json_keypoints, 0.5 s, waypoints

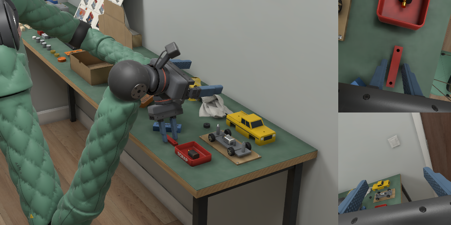R 537 -464 442, 92 33 -20, 29 -93 -21, 110. L 628 30 16, 7 -31 -95, -98 -21 0, 30. Base. Camera 71 -1605 935, 29 85 -43, 95 -32 0
{"right": {"points": [425.8, -503.7, 465.7, 517.9, -403.5, 455.3, 555.2, -525.0, 428.2]}, "left": {"points": [619.3, 66.7, 130.3, 603.2, 24.9, 16.3, 651.9, 35.3, 16.5]}, "base": [0.0, 0.0, 0.000]}

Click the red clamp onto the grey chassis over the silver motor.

{"right": {"points": [425.3, -502.9, 465.9, 517.4, -402.7, 455.7, 554.8, -524.3, 428.6]}, "left": {"points": [619.4, 67.4, 130.4, 617.9, 28.7, 16.4, 637.5, 32.9, 16.5]}, "base": [0.4, -0.3, 0.000]}
